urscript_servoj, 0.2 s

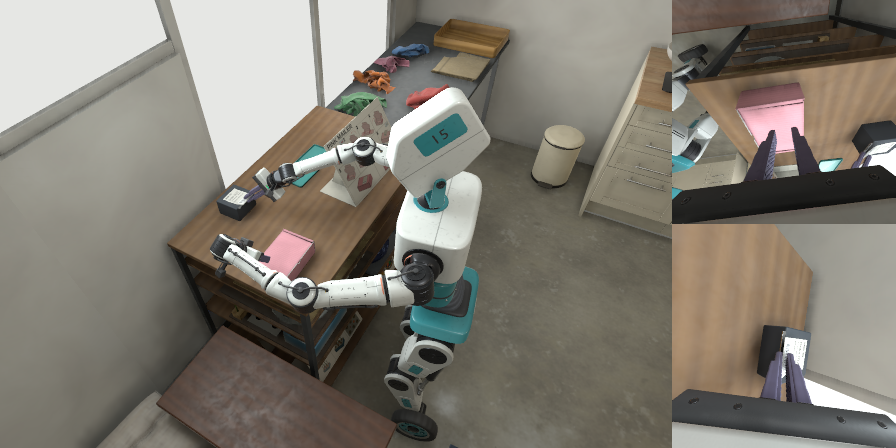R joints 89 12 -113 41 -107 33 -36, 818 -159 957, 75 4 -66, 66 -11 74, 7. L joints 82 24 -71 44 108 -90 100, 606 133 992, -9 -56 -82, 99 -17 0, 28. Torso joints 388. Base. Camera -28 985 2232, 26 -63 -73, -94 -33 -4
servoj([1.5596, 0.2081, -1.9636, 0.7214, -1.8598, 0.5817, -0.6283]) # right
rq_move(240) # right
servoj([1.4369, 0.4200, -1.2352, 0.7624, 1.8812, -1.5718, 1.7421]) # left
rq_move(199) # left
set_torso([0.388])
set_base([0.000, 0.000, 0.0000])

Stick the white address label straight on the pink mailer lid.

servoj([1.5601, 0.2073, -1.9636, 0.7219, -1.8608, 0.5824, -0.6268]) # right
rq_move(245) # right
servoj([1.4368, 0.4208, -1.2351, 0.7638, 1.8813, -1.5716, 1.7427]) # left
set_base([0.000, 0.000, -0.0003])
